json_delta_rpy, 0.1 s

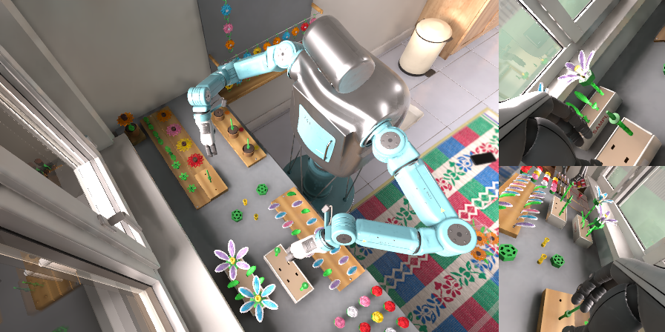R 487 -214 187, -2 0 -100, 51 86 -1, 28, tips 15 25 124, 24 68 125, 6 69 125. L 471 312 203, 0 0 -100, -97 25 0, 28, tips 15 -25 124, 24 -68 126, 6 -68 125. Base. Camera 705 420 1248, -24 -40 -88, -82 57 -3

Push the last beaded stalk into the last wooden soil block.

{"right": {"position": {"x": 17.8, "y": 12.9, "z": -5.4}, "grip": 0.30}}
